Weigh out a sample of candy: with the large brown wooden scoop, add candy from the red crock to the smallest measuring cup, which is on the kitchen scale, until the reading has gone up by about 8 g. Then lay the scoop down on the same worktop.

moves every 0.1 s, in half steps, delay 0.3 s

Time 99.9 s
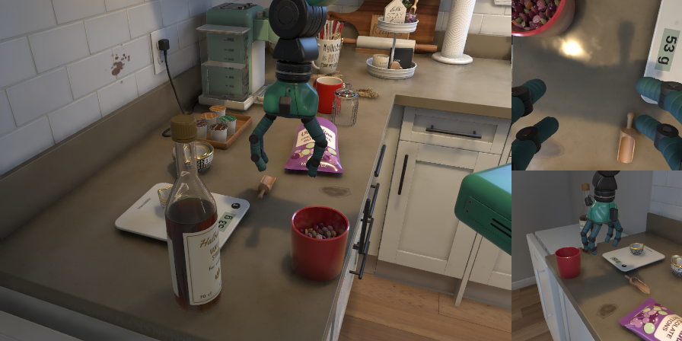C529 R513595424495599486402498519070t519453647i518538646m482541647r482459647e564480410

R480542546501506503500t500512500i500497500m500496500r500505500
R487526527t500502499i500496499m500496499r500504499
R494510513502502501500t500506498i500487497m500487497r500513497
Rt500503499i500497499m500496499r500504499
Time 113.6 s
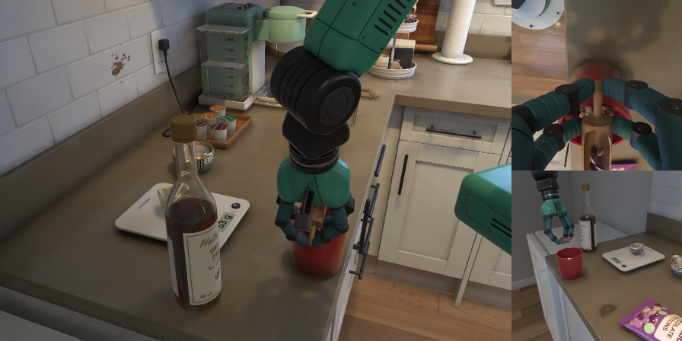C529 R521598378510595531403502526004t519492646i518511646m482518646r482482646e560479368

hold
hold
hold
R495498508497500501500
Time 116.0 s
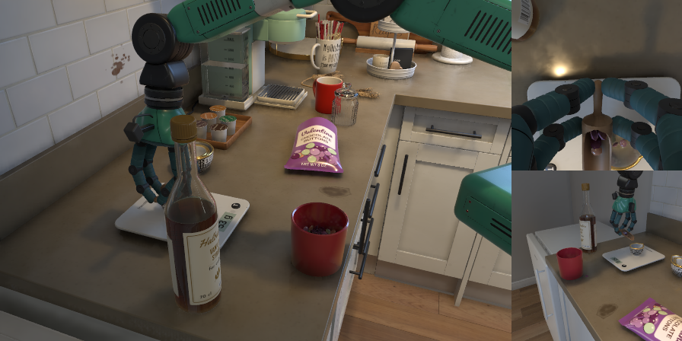C529 R459600405493598482407500536004t519492646i518511646m482518646r482482646e535518401

hold
hold
hold
R499500502
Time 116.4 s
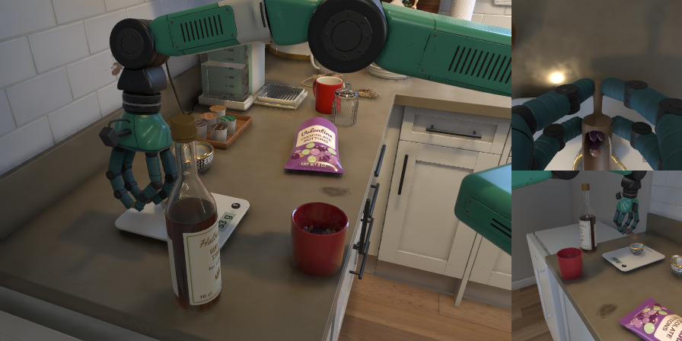C529 R452601404492598481407499536004t519492646i518511646m482518646r482482646e531531400

hold
R501500503496500502500
R501498506490500505500
R505496510480500509500
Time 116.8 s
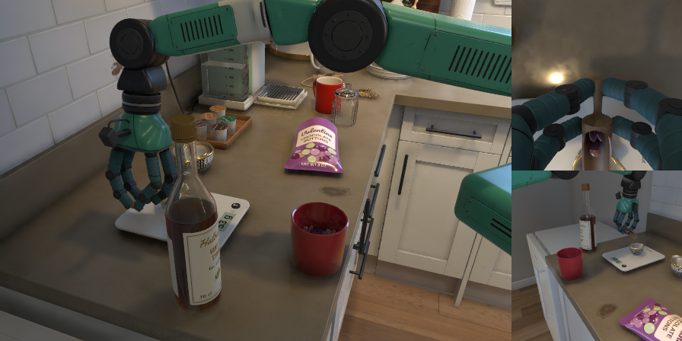C529 R452601404491598481407499536004t519492646i518511646m482518646r482482646e531531400

R506496516472500511500
R507494519468500513500
R505492518467500515500
R508488517466500516500
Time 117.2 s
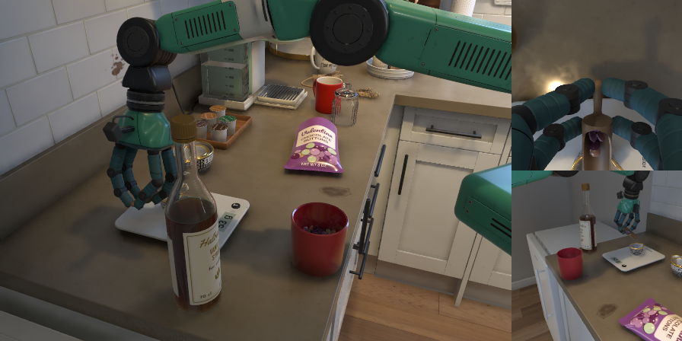C529 R452601404488596473407498536004t519492646i518511646m482518646r482482646e532528403

R510484518467500515500
R507482519467500515500
R505484518470500514500
R507486519473500513500
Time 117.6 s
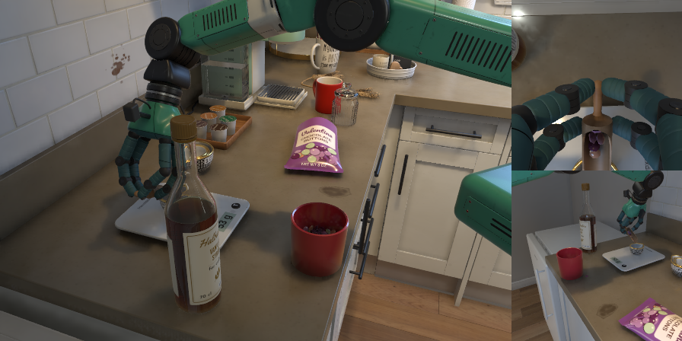C529 R453599407478585451407498537004t519492646i518511646m482518646r482482646e536527413

R510488518474500512500
R510490518474500512500
R509492520474500512500
R510496518475500510500
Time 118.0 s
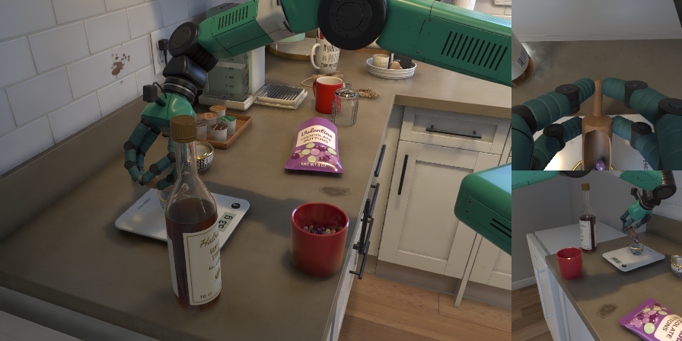C529 R455595411471569434407496538004t519492646i518511646m482518646r482482646e538529421

R508496514477500509500
R505496510484500506500
R503498507
hold
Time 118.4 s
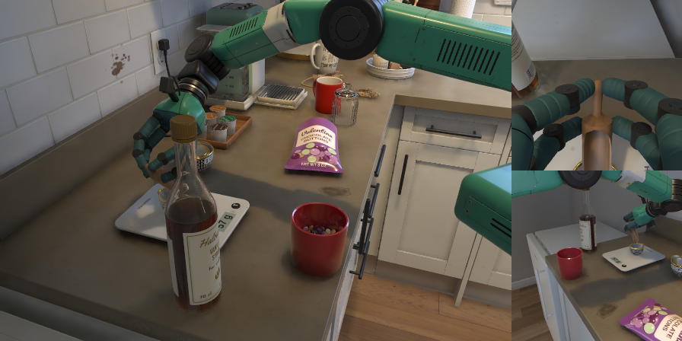C529 R456593415466553423408496538004t519492646i518511646m482518646r482482646e541535428

R500500500499500502500
hold
R500500500500500500500
R500500500
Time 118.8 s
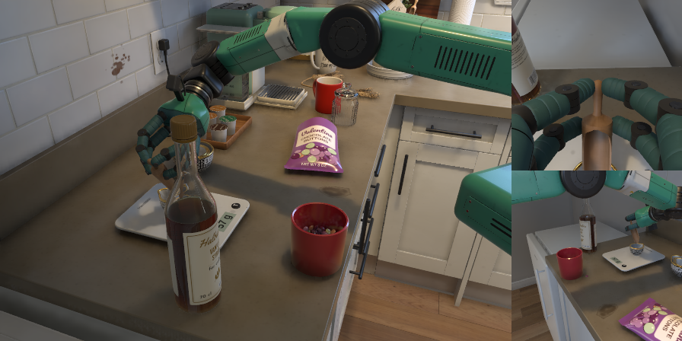C529 R457592416464546419408496539004t519492646i518511646m482518646r482482646e541539430

hold
hold
R500486500
R505474496503498499500
R530466483508492498500
